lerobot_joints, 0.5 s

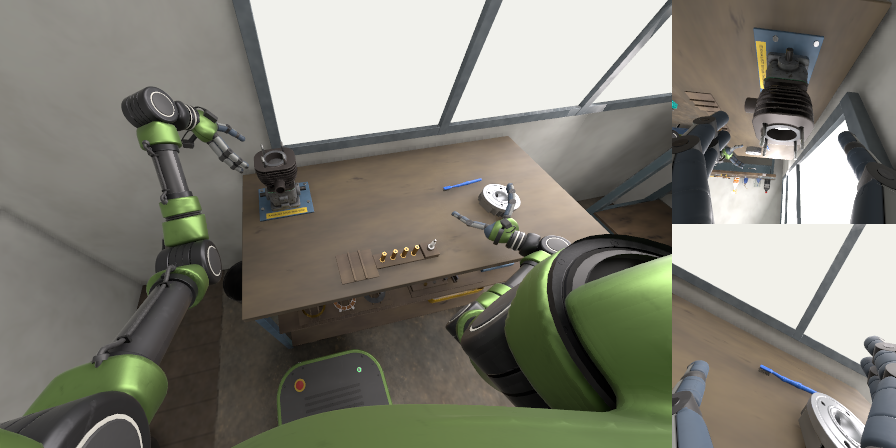R joints 66 18 79 77 -107 -29, 501 -596 107, 98 10 15, 0 -83 55, 126, tips 0 -89 137, 12 88 138, -12 88 138. L joints 4 48 84 29 -88 -160, 737 134 249, 0 -57 -82, 100 1 -1, 120, tips 0 69 145, 12 -68 147, -12 -67 147. Torso joints 515. Base. Camera 104 -17 709, 56 -12 -82, -22 -98 0
{"right_j1.pos": 66.4, "right_j2.pos": 18.1, "right_j3.pos": 78.6, "right_j4.pos": 77.4, "right_j5.pos": -106.6, "right_j6.pos": -29.3, "right_grip.pos": 100, "right_thumb_x.pos": 0.0, "right_thumb_y.pos": -88.8, "right_thumb_z.pos": 136.9, "right_index_x.pos": 11.5, "right_index_y.pos": 88.0, "right_index_z.pos": 137.9, "right_middle_x.pos": -11.5, "right_middle_y.pos": 87.7, "right_middle_z.pos": 138.2, "left_j1.pos": 4.1, "left_j2.pos": 47.9, "left_j3.pos": 84.0, "left_j4.pos": 28.6, "left_j5.pos": -87.9, "left_j6.pos": -159.7, "left_grip.pos": 95, "left_thumb_x.pos": 0.0, "left_thumb_y.pos": 69.5, "left_thumb_z.pos": 145.1, "left_index_x.pos": 11.5, "left_index_y.pos": -67.7, "left_index_z.pos": 146.9, "left_middle_x.pos": -11.5, "left_middle_y.pos": -67.3, "left_middle_z.pos": 146.7, "t1.pos": 514.6, "forward.pos": 0.0, "left.pos": 0.0, "turn_left.pos": 0.0}

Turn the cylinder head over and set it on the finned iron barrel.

{"right_j1.pos": 72.6, "right_j2.pos": 18.5, "right_j3.pos": 73.3, "right_j4.pos": 82.8, "right_j5.pos": -96.8, "right_j6.pos": 1.3, "right_grip.pos": 100, "right_thumb_x.pos": 0.0, "right_thumb_y.pos": -88.8, "right_thumb_z.pos": 137.0, "right_index_x.pos": 11.5, "right_index_y.pos": 87.9, "right_index_z.pos": 138.0, "right_middle_x.pos": -11.5, "right_middle_y.pos": 87.6, "right_middle_z.pos": 138.3, "left_j1.pos": 4.1, "left_j2.pos": 47.9, "left_j3.pos": 83.9, "left_j4.pos": 28.5, "left_j5.pos": -87.9, "left_j6.pos": -159.7, "left_grip.pos": 95, "left_thumb_x.pos": 0.0, "left_thumb_y.pos": 69.4, "left_thumb_z.pos": 145.1, "left_index_x.pos": 11.5, "left_index_y.pos": -67.8, "left_index_z.pos": 146.9, "left_middle_x.pos": -11.5, "left_middle_y.pos": -67.4, "left_middle_z.pos": 146.6, "t1.pos": 514.6, "forward.pos": 0.0, "left.pos": 0.1, "turn_left.pos": 0.0}
